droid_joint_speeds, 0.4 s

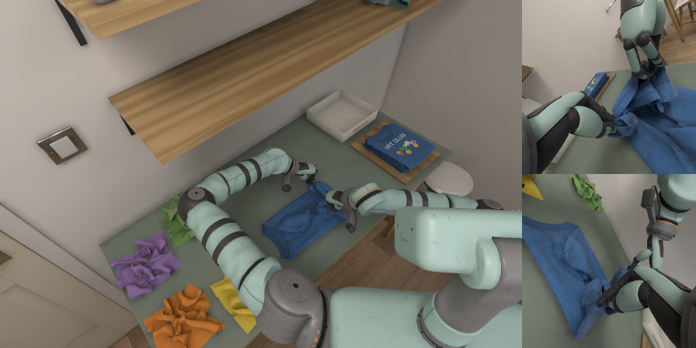R joints 75 20 -66 103 64 -92 65, 454 104 887, 17 -13 -98, 61 79 0, 0, tips 6 43 102, 17 36 103, 4 54 105. L joints 76 69 -77 95 125 -39 -28, 551 185 888, 7 -12 -99, -44 89 -14, 0, tips 10 -40 104, 18 -42 106, 3 -42 105. Torso joints 217. Base. Camera -70 229 1720, 61 12 -78, 11 -99 -7

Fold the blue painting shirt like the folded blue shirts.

[-0.01, 0.02, 0.01, -0.01, 0.00, 0.03, -0.04, 1.00, 0.000, 0.000, 0.000, 0.000, 0.000, 0.000, 0.000, 0.000, 0.000, 0.01, -0.04, -0.01, -0.04, 0.00, -0.02, 0.01, 0.99, 0.000, 0.000, 0.000, 0.000, 0.000, 0.000, 0.000, 0.000, 0.000, 0.000, -0.154, 0.163, 0.003]
